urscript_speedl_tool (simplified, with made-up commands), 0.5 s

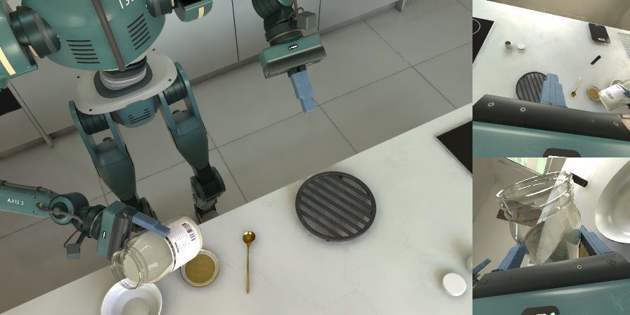R -224 808 367, 89 14 -43, -35 83 -44, 93. L 81 628 566, 27 58 -77, -95 1 -32, 0. Camera 920, -7 81 59, 100 8 0

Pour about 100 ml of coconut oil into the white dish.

right: speedl(in_tool([-0.008, 0.007, 0.002, 0.05, 0.00, 0.19]), a=5)
right: rq_move(62)
left: speedl(in_tool([0.000, 0.000, 0.000, 0.00, 0.00, 0.00]), a=5)
left: rq_move(254)
